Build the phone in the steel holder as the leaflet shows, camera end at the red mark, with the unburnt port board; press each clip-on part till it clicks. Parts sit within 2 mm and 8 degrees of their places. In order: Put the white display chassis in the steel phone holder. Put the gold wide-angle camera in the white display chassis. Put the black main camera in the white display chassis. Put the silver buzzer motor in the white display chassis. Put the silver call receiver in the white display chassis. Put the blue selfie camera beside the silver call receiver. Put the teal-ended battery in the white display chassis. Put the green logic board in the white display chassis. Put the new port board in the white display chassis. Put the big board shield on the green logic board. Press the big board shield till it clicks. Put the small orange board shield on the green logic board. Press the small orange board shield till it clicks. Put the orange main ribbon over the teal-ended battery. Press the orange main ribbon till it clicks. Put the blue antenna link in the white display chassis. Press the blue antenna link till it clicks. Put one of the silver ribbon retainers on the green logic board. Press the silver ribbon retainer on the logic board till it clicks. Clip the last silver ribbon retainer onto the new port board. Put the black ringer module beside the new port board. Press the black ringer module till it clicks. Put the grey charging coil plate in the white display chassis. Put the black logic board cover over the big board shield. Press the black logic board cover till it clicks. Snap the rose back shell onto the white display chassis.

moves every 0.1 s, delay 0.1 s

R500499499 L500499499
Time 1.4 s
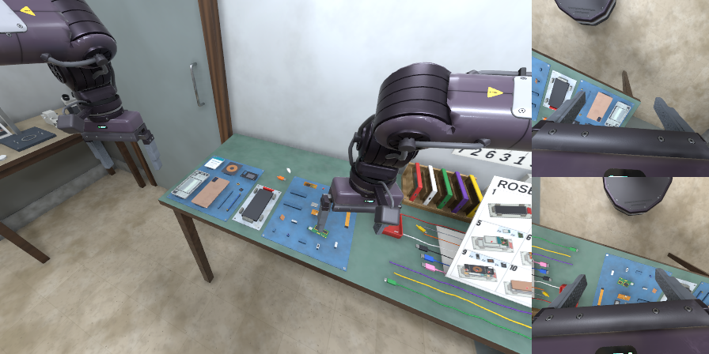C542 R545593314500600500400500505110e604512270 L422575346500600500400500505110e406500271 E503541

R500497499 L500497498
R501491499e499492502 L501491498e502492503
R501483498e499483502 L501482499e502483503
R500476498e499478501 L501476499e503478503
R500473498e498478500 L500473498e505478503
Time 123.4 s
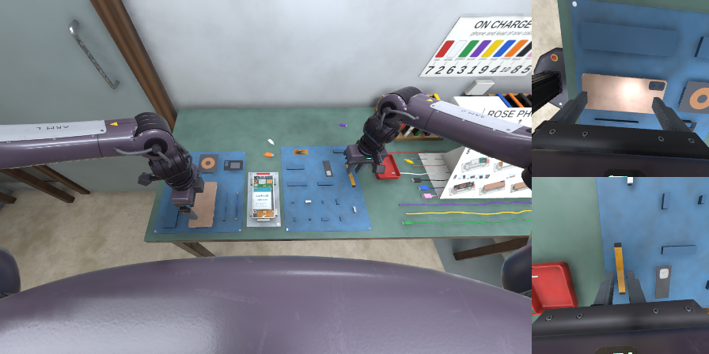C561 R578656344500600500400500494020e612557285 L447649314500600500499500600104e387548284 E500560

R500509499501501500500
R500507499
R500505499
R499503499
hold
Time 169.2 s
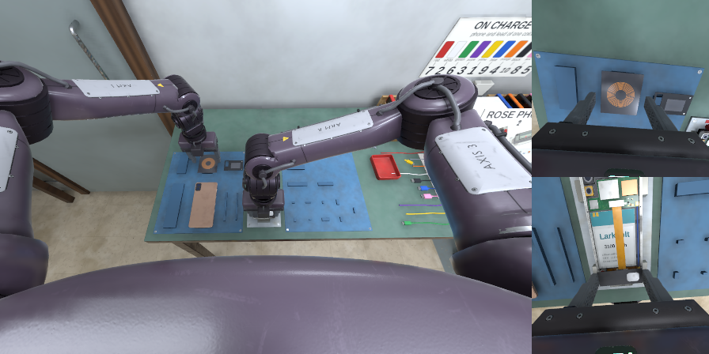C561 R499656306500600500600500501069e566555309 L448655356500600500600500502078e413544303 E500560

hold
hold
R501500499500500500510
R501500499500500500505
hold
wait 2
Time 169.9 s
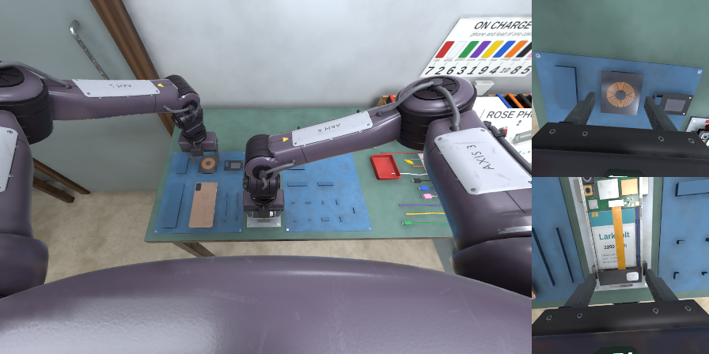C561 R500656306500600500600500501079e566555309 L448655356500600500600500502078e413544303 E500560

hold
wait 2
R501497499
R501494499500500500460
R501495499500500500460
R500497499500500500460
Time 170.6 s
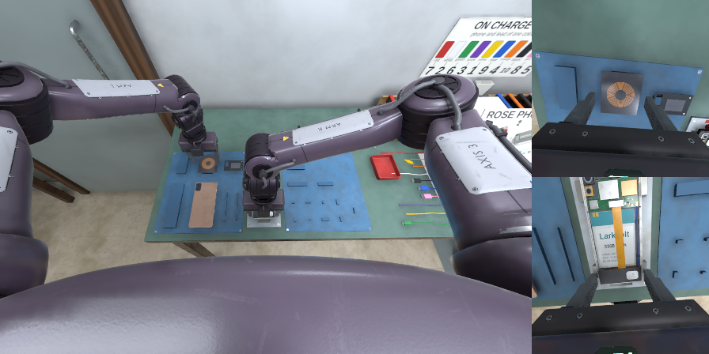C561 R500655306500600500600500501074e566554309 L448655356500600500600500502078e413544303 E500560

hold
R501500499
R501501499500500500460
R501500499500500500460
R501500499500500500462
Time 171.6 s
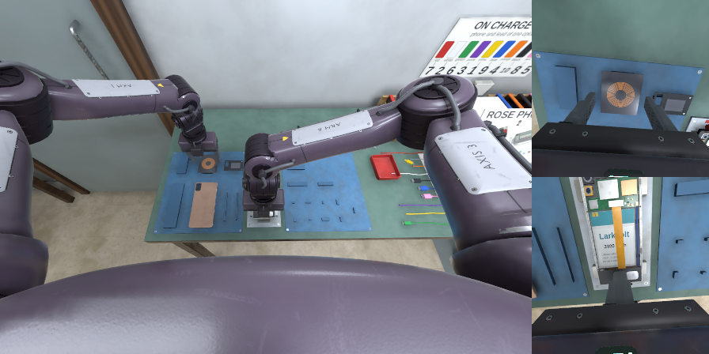C561 R500656306500600500600500501000e566555309 L448655356500600500600500502078e413544303 E500560

R500507499
R501508499
R500508499
R500508499
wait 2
R500503499 L500503500
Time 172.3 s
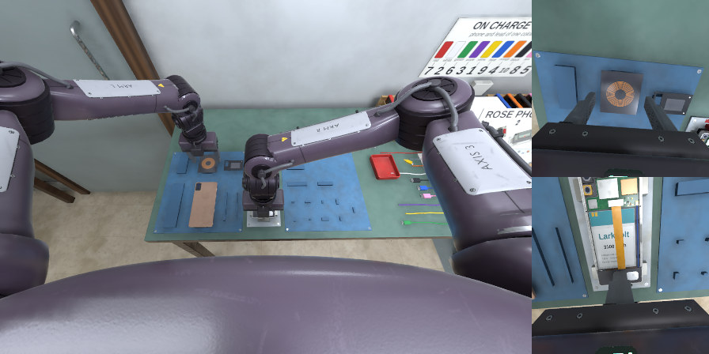C561 R499657306500600500600500501000e565555310 L448655356500600500600500502078e413545304 E500560

R500499499 L500507500500501500500
R500494499 L500508500
R500489499 L500506499
R501491498 L501504498
L501504498
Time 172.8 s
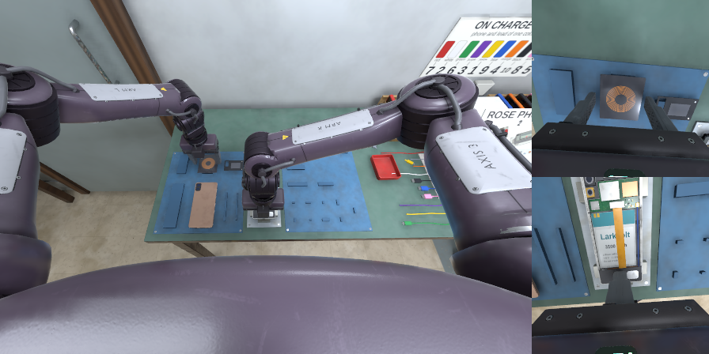C561 R499654305500600499600500501000e566554309 L448659356500600500600500501078e414546303 E500560

hold
hold
hold
L501499499500500500482
hold
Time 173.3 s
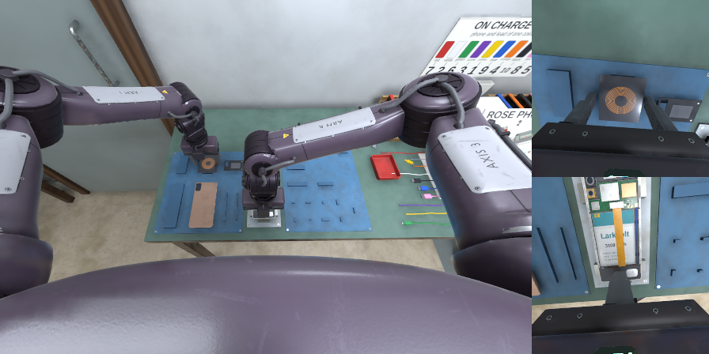C561 R499653306500600500600500501000e566554309 L448660356500600500600500501078e414547304 E500560

hold
hold
hold
hold
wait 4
R506497499501500500540
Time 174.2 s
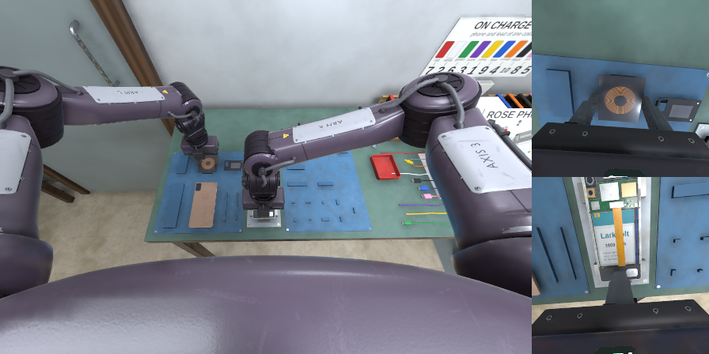C561 R499653306500600500600500501000e566554309 L448660356500600500600500501069e414547304 E500560

R512493499
R522489499 L501495499
R531486499 L502490497
R539484500 L510485492
R544484499e543482488 L519484486
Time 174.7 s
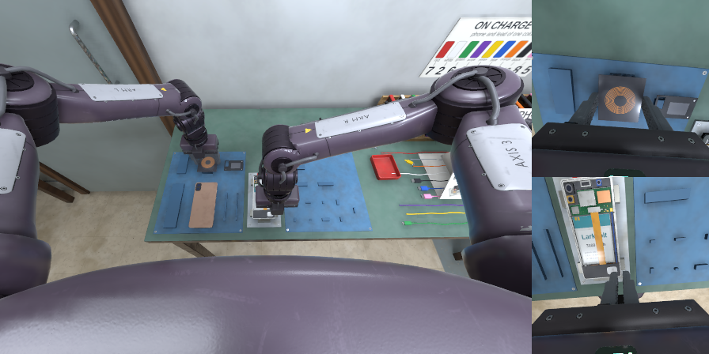C561 R508649306500600501600500501008e575550308 L448658356501600500600499501069e414546303 E500560

R547484499e544483483 L530486479
R546485500 L538491471
R546486500499500500500 L543494469
R546488499 L543497468
R545490500 L543498469
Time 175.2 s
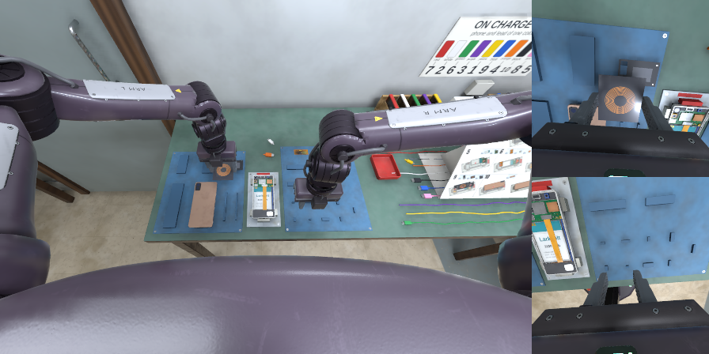C561 R535640306500600500600500501040e600542297 L467652342500600500600500501069e414543304 E500560

R544491500 L543500469
R540493499 L543502468e528505510
R534494499 L542503469
R524497500 L537504472
R514499500 L531504476
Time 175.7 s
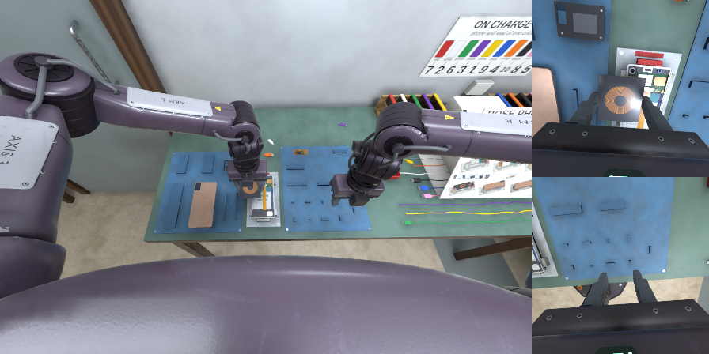C561 R555636306500600500600500501040e618540279 L488652327500600500600500501069e426546309 E500560

R505501500 L521503484
R500502500 L512503490
R499501499 L505503494
L501503498
hold
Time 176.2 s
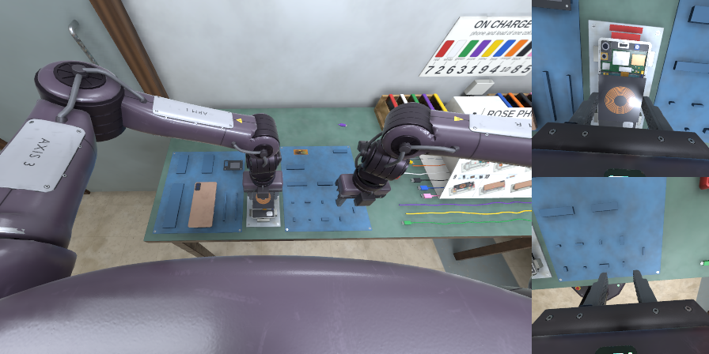C561 R559637306500600500600500501040e620540276 L499655319500600500600500501069e434550310 E500560

hold
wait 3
R497499499 L498499499
hold
hold
hold
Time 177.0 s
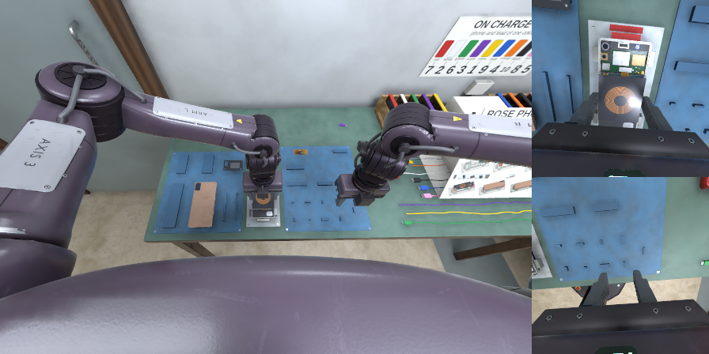C561 R559637306500600500600500501040e620540276 L499655319500600500600500501069e434550310 E500560

L499500500
L499501500
L499502499
L499502499
hold
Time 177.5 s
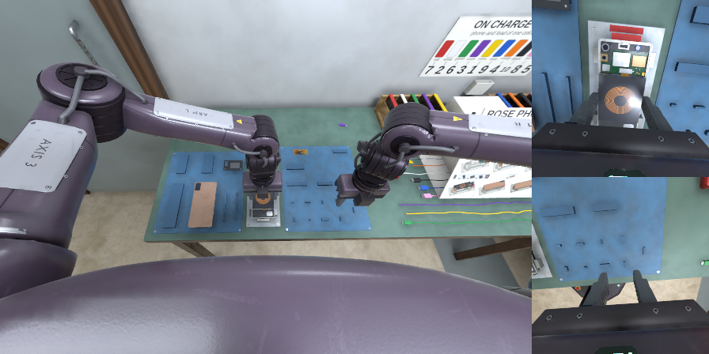C561 R559637306500600500600500501040e620540276 L499656320500600500600500501069e434550310 E500560

L499500499
hold
hold
L499500499500500500510
L499500499500500500505
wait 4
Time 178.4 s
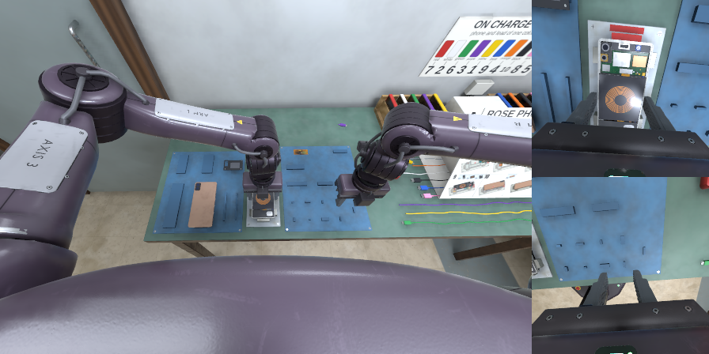C561 R559637306500600500600500501040e620540276 L499656320500600500600500501074e435551310 E500560

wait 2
L499495499
L498491500501498500478
L494491505501489500500
L490493511500479500500
L483495518500471500500
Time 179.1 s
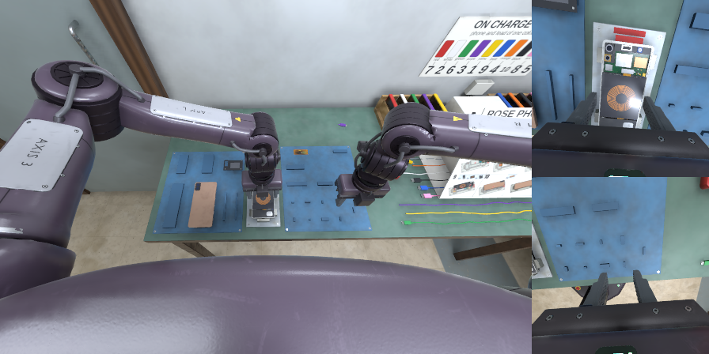C561 R559637306500600500600500501040e620540276 L498654321500600501600500508074e433550310 E500560

L478496524500466500500
L476497527500464500500
L476498527500465500500
L477498527500465500500e490502497
Re498497502 L477499526500464500500e494503498
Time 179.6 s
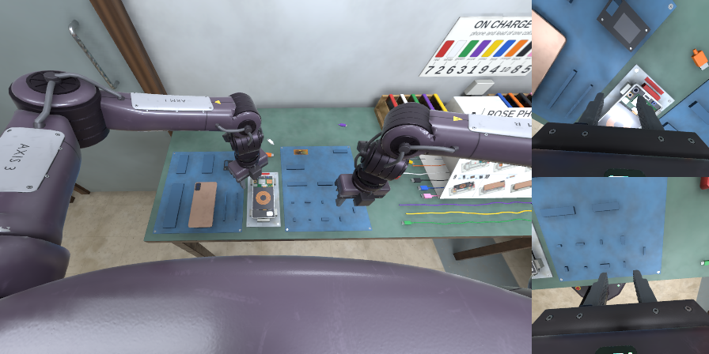C561 R559637306500600500600500501040e620540276 L487652334500600500576500565052e425552308 E500560

L476501527501464500500e495506498
L476502527501465500500
L478503524500469500500
L482503520500473499500
L487503513500481500500
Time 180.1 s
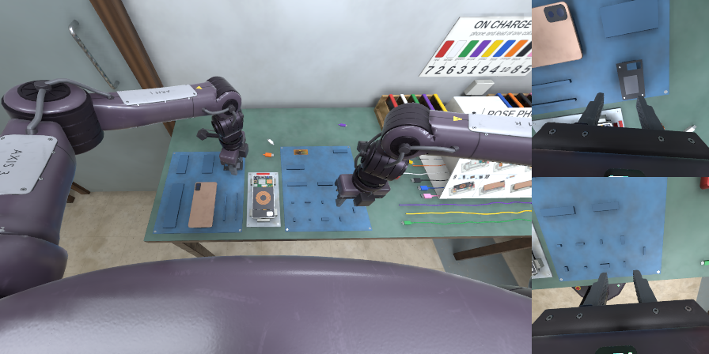C561 R559637306500600500600500501040e620540276 L475653349500600500519500598052e422555307 E500560

L492502508501489500500
L497502503501495500500
L498502500
hold
L499500499
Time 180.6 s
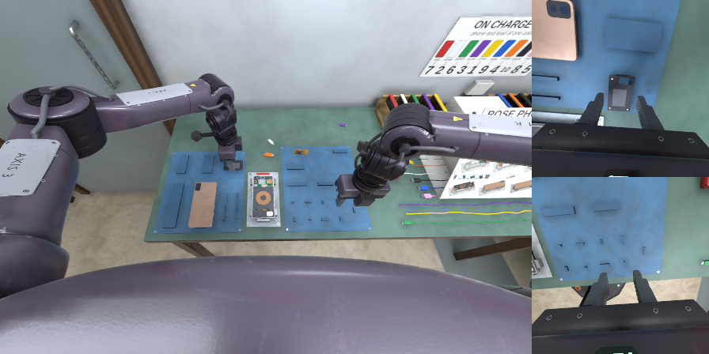C561 R559637306500600500600500501040e620540276 L471654354500600500499500600052e422557306 E500560

hold
hold
L500503499
L500507498
L499509498
L499507499
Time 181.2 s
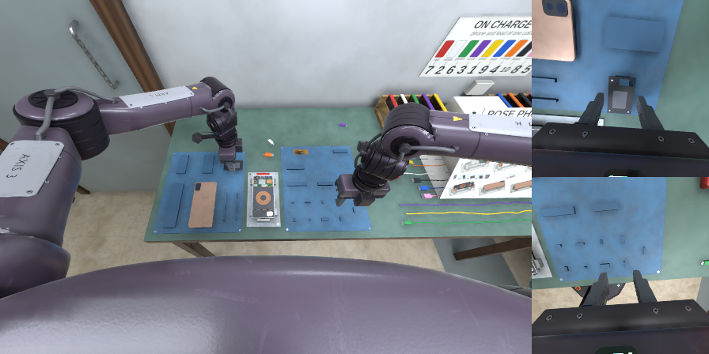C561 R559637306500600500600500501040e620540276 L471657354500600500499500600052e422558306 E500560

L499506499
L499505499
hold
L500500499
L500499499500500500482
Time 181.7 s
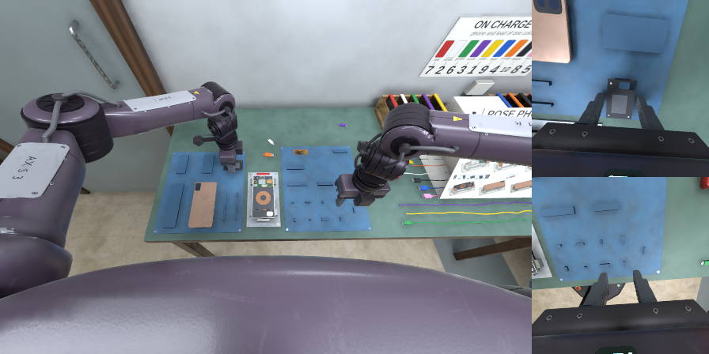C561 R559637306500600500600500501040e620540276 L471660354500600500499500600052e423559306 E500560

hold
hold
hold
hold
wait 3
L499495498
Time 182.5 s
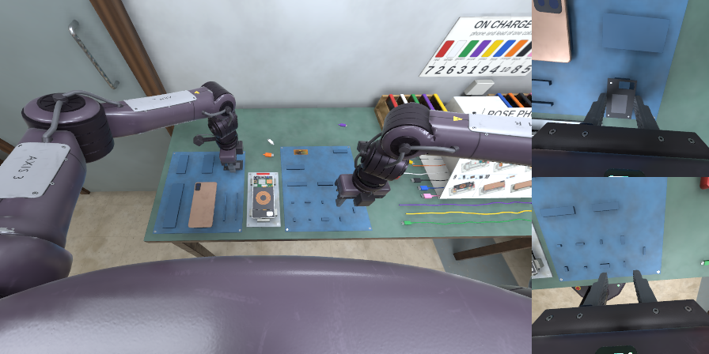C561 R559637306500600500600500501040e620540276 L471660354500600500499500600043e423559306 E500560

L501491498
L507487494
L514485488
L524488483
L532493478
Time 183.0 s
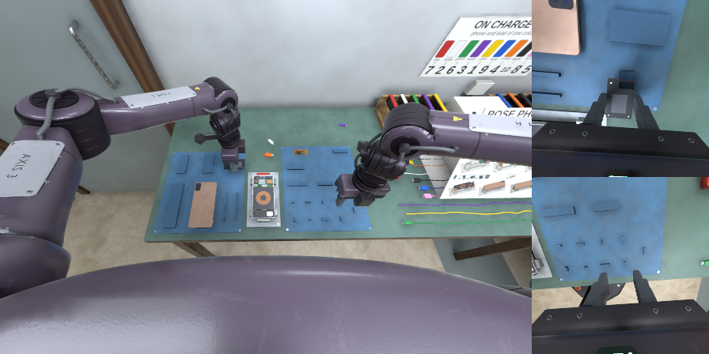C561 R559637306500600500600500501040e620540276 L474655351500600500499500600043e423557306 E500560

L535497475e519502505
L535499476e520503504
L532501478e519503503
L526503481
L518502486
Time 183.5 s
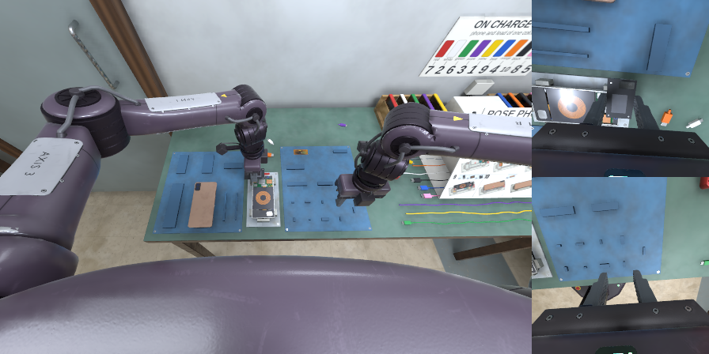C561 R559637306500600500600500501040e619539276 L493653340500600500499500600043e431558308 E500560

L511502491
L504502496
L501502498
L499501499
hold
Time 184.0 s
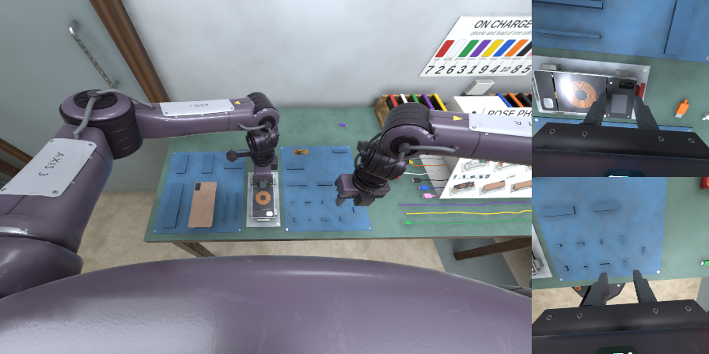C561 R559637306500600500600500501040e619539276 L498655336500600500499500600043e435560309 E500560

hold
hold
L499500499
L499501499
L499502498
L499502499
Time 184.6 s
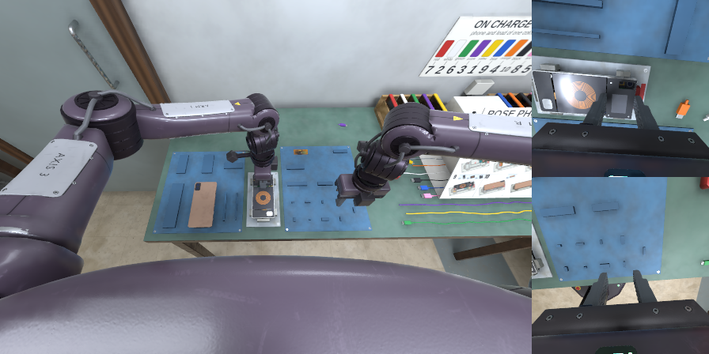C561 R559637306500600500600500501040e620539276 L498655336500600500499500600043e435560309 E500560

L499501499
hold
hold
L499500499500500500510
L499500499500500500505
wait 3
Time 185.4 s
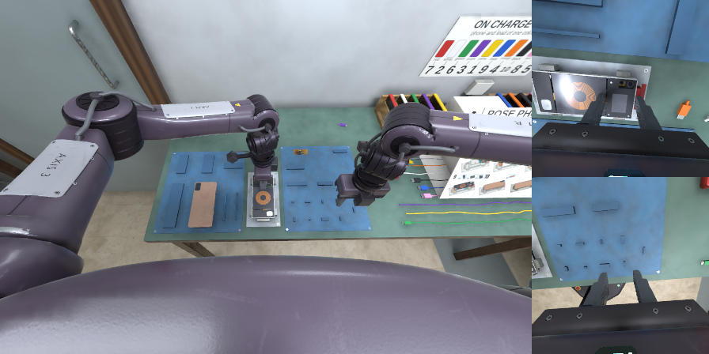C561 R559637306500600500600500501040e619539276 L499656336500600500499500600053e435561309 E500560

hold
hold
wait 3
L499497499
L499495499500500500460
L499495499500500500460
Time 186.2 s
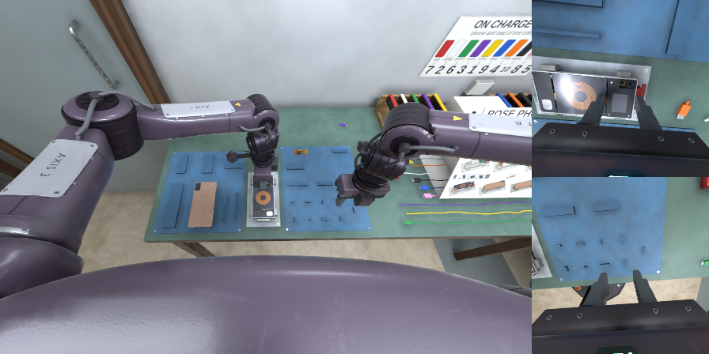C561 R559637306500600500600500501040e619539276 L498655335500600500499500600048e435560308 E500560

L499496499500500500460
L499498499
L500500499500500499460
L500501499500500499469
hold
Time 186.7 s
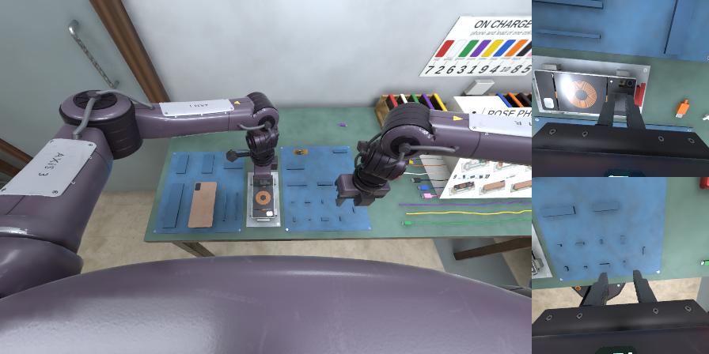C561 R559637306500600500600500501040e619539276 L498655336500600500499500600009e435560309 E500560

L499501499
L499502499
L499503499
L499505499
L499506498
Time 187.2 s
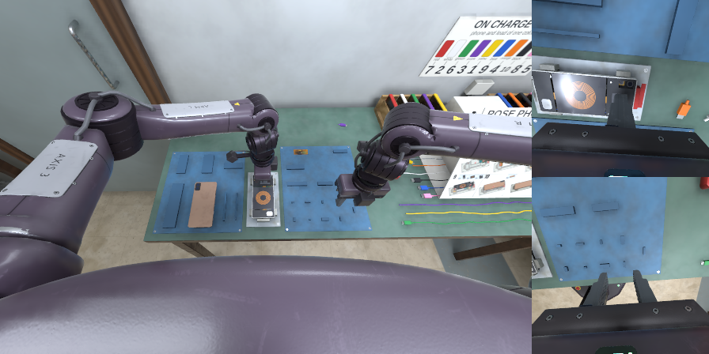C561 R559637306500600500600500501040e620539276 L499656336500600500499500600000e435561308 E500560

R499500499 L499508498
hold
hold
L498507499500500500500
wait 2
L499503499
L499499499
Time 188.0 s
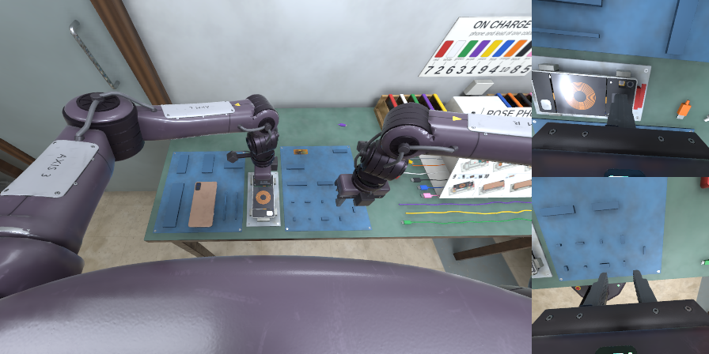C561 R559637307500600500600500501040e619540277 L499656336500600500499500600000e435561309 E500560

L498495498
L497491498500502500540
L491490495500511500540
L482492491500521500540
L470495487500528500540
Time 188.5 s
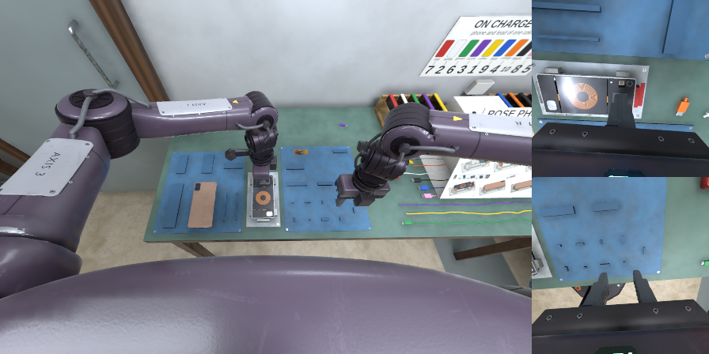C561 R559637306500600500600500501040e619539276 L497653335500600500506500600000e433559308 E500560

L462496485500533500540
L459496484500536500540e464485491
L458497482500536500540e465483489
L459499482500535500528
L459501482500536500500
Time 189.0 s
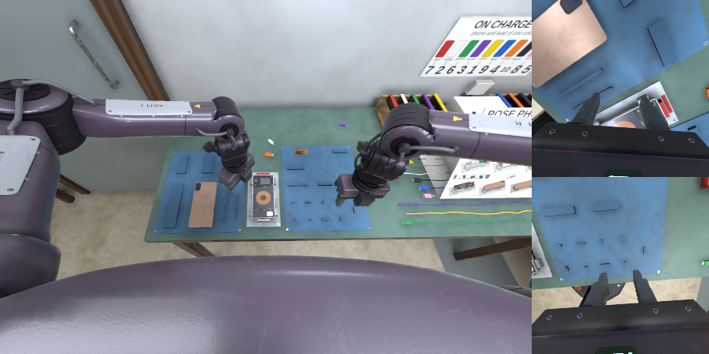C561 R559637306500600500600500501040e620540276 L478651327500600500563500577071e414552304 E500560

L458502483500536500500
L458503483500535500500
L463504484500532500500
L469504486499527500500
L478503490500520501500
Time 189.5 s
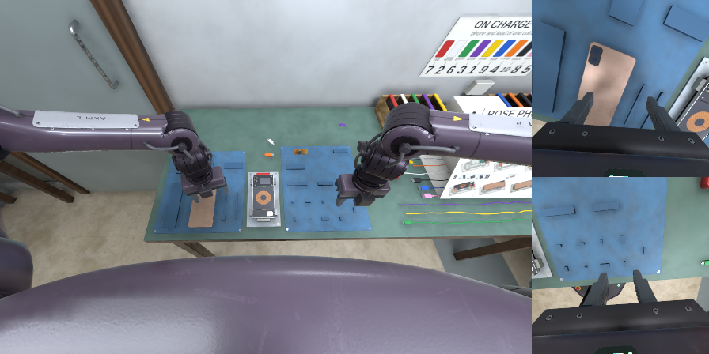C561 R559636306500600500600500501040e620540276 L456652318500600501598499522084e396547293 E500560

L487503494500512500500
L494503497500506500500
L497503499
hold
hold
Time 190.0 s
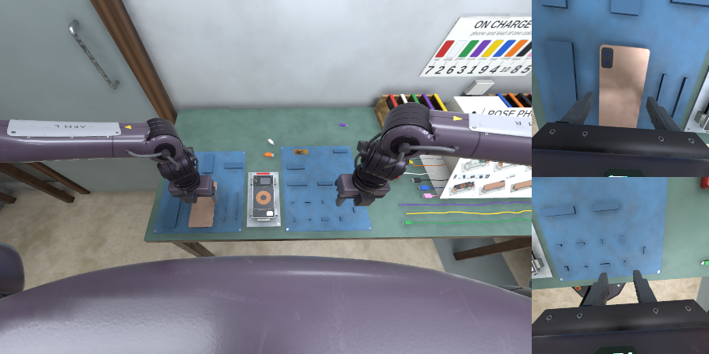C561 R559637306500600500600500501040e620540276 L449654316500600500600500501084e391546289 E500560

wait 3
L501500499
hold
hold
L500499499
hold
L500500499
L500503499
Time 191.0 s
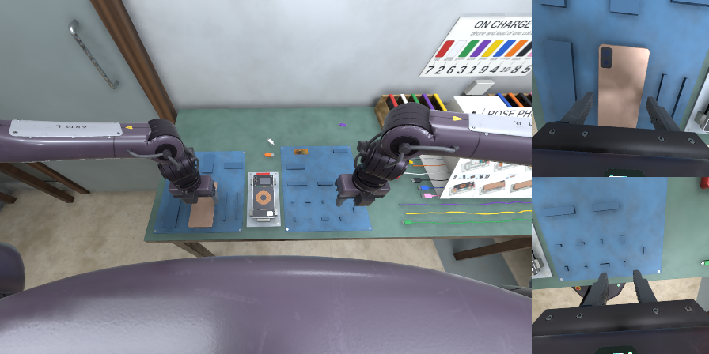C561 R559637306500600500600500501040e620540276 L449655316500600500600500501084e392547289 E500560

L500506499
L500507499
L499506500
L499505500e504499504
L500504499e505500504
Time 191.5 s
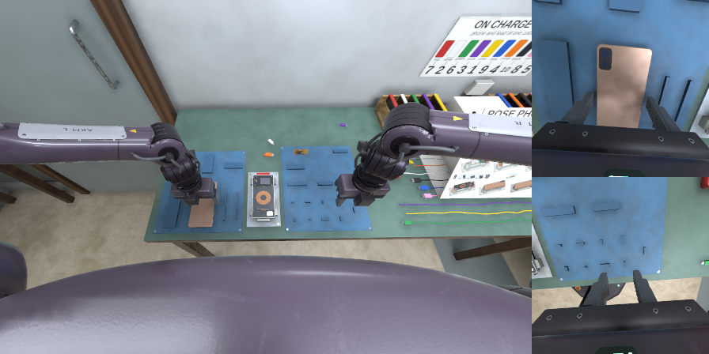C561 R559637306500600500600500501040e620539276 L449658316500600500600500501084e392548290 E500560

hold
hold
hold
L499500499500500500482
hold
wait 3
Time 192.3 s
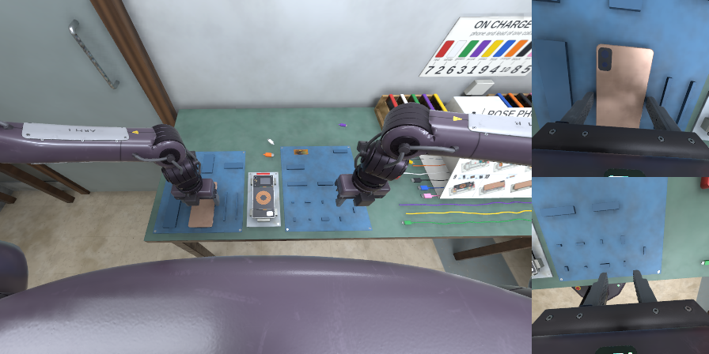C561 R559637306500600500600500501040e620540276 L449659316500600500600500501084e393548290 E500560

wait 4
L500499499
hold
hold
L500495499
L502490499
L511486500
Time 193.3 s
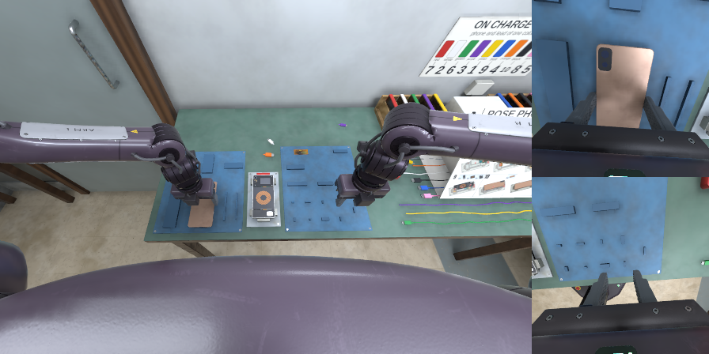C561 R559637306500600500600500501040e620540276 L449658316500600500600500501075e393548290 E500560

L521484502
L535487504
L545492505
L550496505
L551497505e544503525
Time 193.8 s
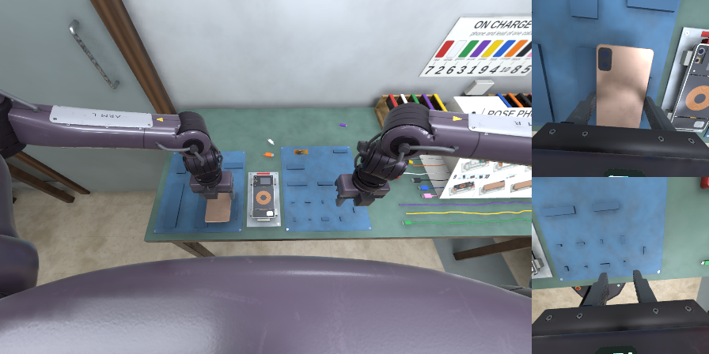C561 R559637306500600500600500501040e620540276 L464652318500600500600500501075e402547298 E500560

L550498505e547503522
L549500505
L545502504
L538503503
L526503502
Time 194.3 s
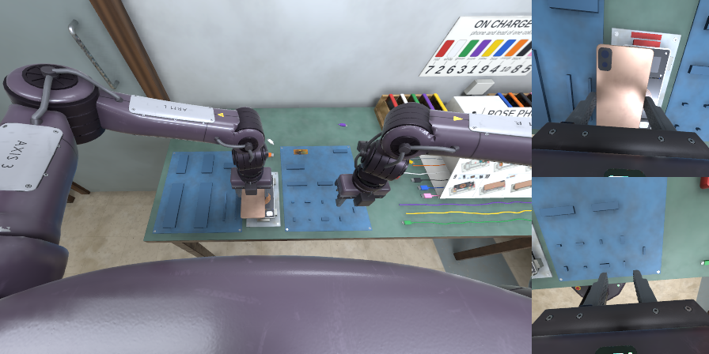C561 R559637306500600500600500501040e619539276 L493652321500600500600500501075e426550308 E500560

L515503501
L506502500
L500502500
hold
hold
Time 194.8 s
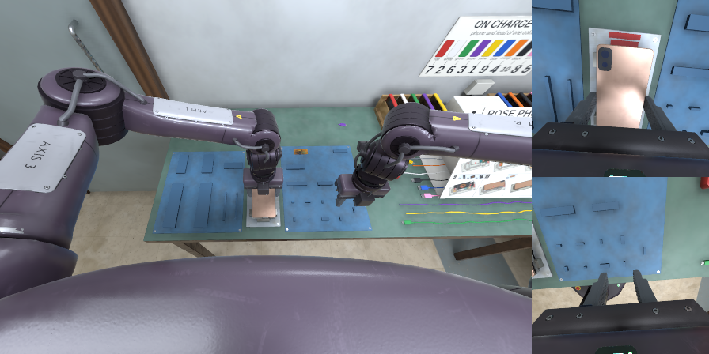C561 R559636306500600500600500501040e619539276 L499654322500600500600500501075e434552310 E500560

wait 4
L498499499
hold
hold
hold
L499503499
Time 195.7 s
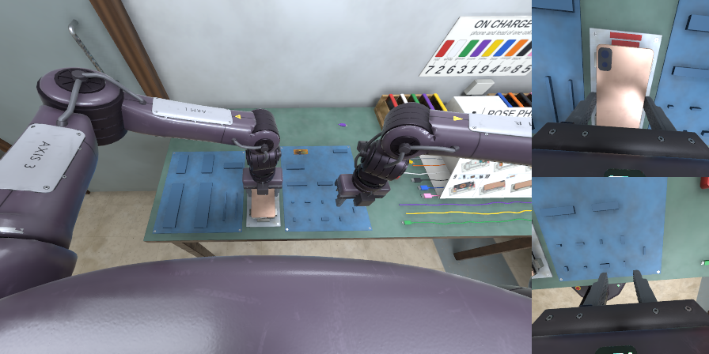C561 R559637306500600500600500501040e620539276 L499654322500600500600500501075e433552310 E500560

L499506499
L499505499
L500504499
L500505499
L499506499
